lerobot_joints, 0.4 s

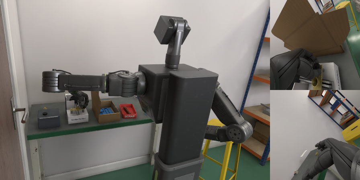R joints -56 16 -7 128 63 43 35, 288 -262 90, 96 28 6, 28 -96 4, 81, tips 13 -10 103, 18 89 104, 3 90 105, -11 90 102, -24 88 86. L joints 92 75 -111 99 114 -42 -47, 481 327 99, 0 1 -100, -56 83 1, 15, tips 15 -26 104, 20 -54 104, 4 -55 104, -8 -34 52, -17 -33 46. Torso joints 719. Base. Camera -691 529 653, 85 -40 -34, -40 -91 8
{"right_j1.pos": -56.4, "right_j2.pos": 15.5, "right_j3.pos": -7.0, "right_j4.pos": 127.9, "right_j5.pos": 63.4, "right_j6.pos": 43.2, "right_j7.pos": 34.8, "right_grip.pos": 100, "right_thumb_x.pos": 12.6, "right_thumb_y.pos": -10.4, "right_thumb_z.pos": 103.3, "right_index_x.pos": 17.7, "right_index_y.pos": 89.0, "right_index_z.pos": 104.3, "right_middle_x.pos": 3.3, "right_middle_y.pos": 89.7, "right_middle_z.pos": 105.3, "right_ring_x.pos": -10.5, "right_ring_y.pos": 89.9, "right_ring_z.pos": 102.2, "right_little_x.pos": -23.6, "right_little_y.pos": 87.9, "right_little_z.pos": 85.7, "left_j1.pos": 92.1, "left_j2.pos": 75.2, "left_j3.pos": -111.0, "left_j4.pos": 99.5, "left_j5.pos": 114.2, "left_j6.pos": -42.2, "left_j7.pos": -46.6, "left_grip.pos": 19, "left_thumb_x.pos": 14.6, "left_thumb_y.pos": -26.2, "left_thumb_z.pos": 103.8, "left_index_x.pos": 20.1, "left_index_y.pos": -53.7, "left_index_z.pos": 104.5, "left_middle_x.pos": 4.4, "left_middle_y.pos": -54.6, "left_middle_z.pos": 104.1, "left_ring_x.pos": -8.2, "left_ring_y.pos": -33.6, "left_ring_z.pos": 51.8, "left_little_x.pos": -17.1, "left_little_y.pos": -32.8, "left_little_z.pos": 46.4, "t1.pos": 718.6, "forward.pos": 0.0, "left.pos": 0.0, "turn_left.pos": 0.0}

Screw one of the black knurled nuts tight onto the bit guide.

{"right_j1.pos": -56.2, "right_j2.pos": 15.6, "right_j3.pos": -7.0, "right_j4.pos": 127.6, "right_j5.pos": 63.3, "right_j6.pos": 43.3, "right_j7.pos": 35.0, "right_grip.pos": 100, "right_thumb_x.pos": 12.5, "right_thumb_y.pos": -10.3, "right_thumb_z.pos": 103.3, "right_index_x.pos": 17.8, "right_index_y.pos": 89.0, "right_index_z.pos": 104.3, "right_middle_x.pos": 3.3, "right_middle_y.pos": 89.6, "right_middle_z.pos": 105.3, "right_ring_x.pos": -10.6, "right_ring_y.pos": 89.9, "right_ring_z.pos": 102.2, "right_little_x.pos": -23.6, "right_little_y.pos": 87.8, "right_little_z.pos": 85.8, "left_j1.pos": 86.4, "left_j2.pos": 61.1, "left_j3.pos": -104.0, "left_j4.pos": 77.2, "left_j5.pos": 130.6, "left_j6.pos": -75.4, "left_j7.pos": -99.7, "left_grip.pos": 1, "left_thumb_x.pos": 13.7, "left_thumb_y.pos": -49.9, "left_thumb_z.pos": 94.0, "left_index_x.pos": 17.7, "left_index_y.pos": -41.2, "left_index_z.pos": 100.5, "left_middle_x.pos": 4.8, "left_middle_y.pos": -43.3, "left_middle_z.pos": 99.2, "left_ring_x.pos": -8.1, "left_ring_y.pos": -33.5, "left_ring_z.pos": 48.7, "left_little_x.pos": -17.5, "left_little_y.pos": -33.8, "left_little_z.pos": 43.3, "t1.pos": 719.8, "forward.pos": 0.0, "left.pos": -0.1, "turn_left.pos": 0.0}
